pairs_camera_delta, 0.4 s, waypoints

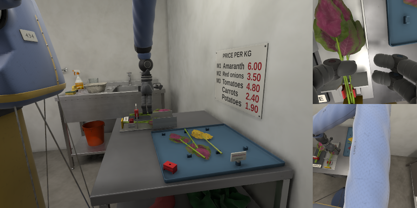R -43 49 960, 5 98 20, -7 20 -98, 24, tips 0 -24 159, 15 23 160, -15 23 160. Base. Camera 368, -6 -97 -23

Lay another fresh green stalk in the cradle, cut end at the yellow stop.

position x=+75 y=+17 z=-101 rotation rx=+3.0 ry=+26.5 rz=+2.9 grip=-1 thumb thumb_x=+0 thumb_y=+0 thumb_z=+0 index index_x=+0 index_y=+0 index_z=+1 middle middle_x=+0 middle_y=+0 middle_z=+0 | base forward=+0 left=+0 turn_left=+0.0
